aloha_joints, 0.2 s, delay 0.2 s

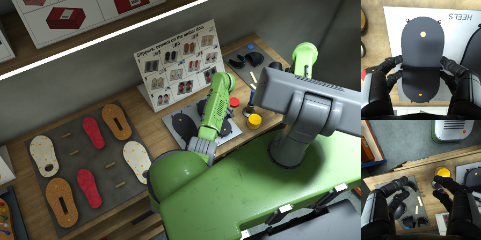R joints 28 -24 95 46 70 -160 -48, 427 -386 182, 0 0 -100, 0 100 0, 53, tips 18 -34 146, 18 35 146, -18 34 147, -18 -34 147. L joints -37 31 17 52 136 125 95, 513 -132 38, 0 0 -100, -20 98 0, 73, tips 18 46 146, 18 -43 147, -18 -47 147, -18 50 146. Torso joints 754. Base. Camera -146 271 1192, 51 -18 -84, -33 -94 0
[-0.652, 0.539, 0.303, 0.912, 2.372, 2.186, 1.658, 0.58, 0.018, 0.046, 0.146, 0.018, -0.043, 0.147, -0.018, -0.047, 0.147, -0.018, 0.050, 0.146, 0.496, -0.413, 1.661, 0.799, 1.229, -2.791, -0.838, 0.42, 0.018, -0.034, 0.146, 0.018, 0.035, 0.146, -0.018, 0.034, 0.147, -0.018, -0.034, 0.147, 0.754, 0.000, 0.000, 0.000]

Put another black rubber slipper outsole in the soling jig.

[-0.652, 0.543, 0.287, 0.908, 2.388, 2.158, 1.675, 0.47, 0.018, 0.030, 0.145, 0.018, -0.017, 0.142, -0.018, -0.021, 0.143, -0.018, 0.022, 0.144, 0.496, -0.414, 1.661, 0.799, 1.229, -2.792, -0.838, 0.42, 0.018, -0.035, 0.146, 0.018, 0.035, 0.147, -0.018, 0.034, 0.146, -0.018, -0.035, 0.147, 0.754, 0.000, 0.000, 0.000]
